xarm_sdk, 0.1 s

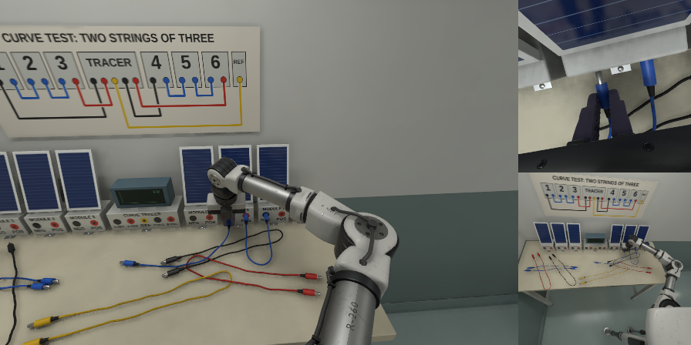R 829 99 51, 23 3 -97, 7 -100 -1, 13. Base. Head 0 30. Camera 260 0 565, 87 0 -50, 0 -100 0
arm.set_servo_cartesian([828.9, 98.9, 51.0, -179.5, -13.6, 4.1])
arm.set_gripper_position(102)
base.move(0.0, 0.0, 0.0)
head.move(0.0, 29.9)

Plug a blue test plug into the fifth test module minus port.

arm.set_servo_cartesian([834.8, 98.9, 51.0, -179.5, -13.7, 4.1])
arm.set_gripper_position(3)
head.move(0.1, 30.0)
